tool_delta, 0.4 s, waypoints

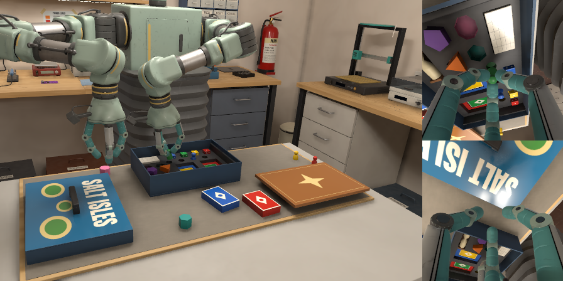R -239 376 844, -1 100 0, -38 0 92, 32, tips 0 -24 147, 21 12 147, -21 12 147. L -102 422 1004, 14 98 16, -67 -2 74, 10, tips 0 13 146, 12 -6 146, -11 -7 146. Base. Camera 501, 2 36 93, 100 -6 0

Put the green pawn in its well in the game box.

R499500501t500498500i500500500m500500500 L502501503500500500490t500497498i496502498m504503498 B500500500
